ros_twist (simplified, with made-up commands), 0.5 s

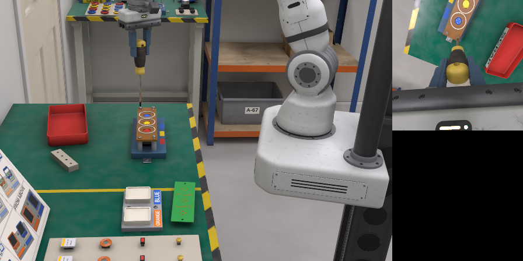R 536 -101 235, 1 0 -100, 69 73 1, 31. Base. Camera 135 1241 691, 15 -88 -45, -98 -19 4

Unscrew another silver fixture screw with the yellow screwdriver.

twist: {linear: {x: -0.004, y: 0.000, z: -0.005}, angular: {x: 0.01, y: 0.00, z: -2.12}}
gripper: {position: 0.000}
cmd_vel: {linear: {x: 0.000, y: 0.000}, angular: {z: 0.000}}
